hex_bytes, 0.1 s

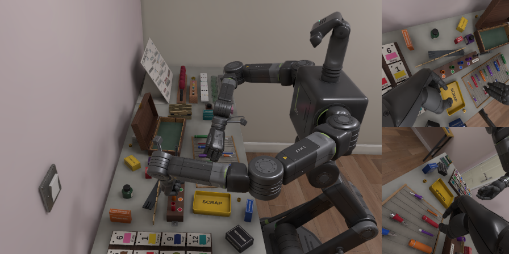R 107 887 1072, -25 97 -3, -1 -4 -100, 5, tips 15 32 124, 15 61 125, 6 43 74, -10 40 66, -22 39 60. L -9 810 867, 73 52 45, 65 -74 -19, 11, tips 15 -28 124, 15 -65 125, 6 -44 74, -10 -40 66, -22 -39 60. Base. Camera 980, 1 56 83, 100 -2 0

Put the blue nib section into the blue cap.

8FB75C7F47F5788798F20800800800800800800800800800800800800800800800803804803800800800E12800800800800800800800800800800800800800800800800800800
